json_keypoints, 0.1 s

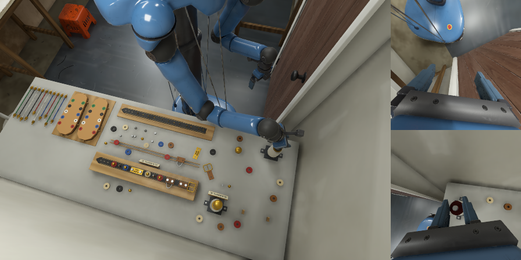R 588 45 1010, 32 48 -82, 83 -56 0, 32. L 236 238 876, 0 0 -100, 0 100 0, 94. Base. Camera 607 -420 1953, -30 18 -94, 59 80 -4
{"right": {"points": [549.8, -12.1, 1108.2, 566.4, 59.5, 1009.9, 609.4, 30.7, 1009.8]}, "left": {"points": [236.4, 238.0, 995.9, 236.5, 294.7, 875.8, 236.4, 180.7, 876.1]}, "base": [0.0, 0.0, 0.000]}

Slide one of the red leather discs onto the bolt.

{"right": {"points": [549.7, -12.1, 1067.9, 570.3, 57.0, 969.6, 605.8, 33.2, 969.5]}, "left": {"points": [236.5, 238.0, 995.9, 236.6, 294.7, 875.8, 236.5, 180.7, 876.0]}}
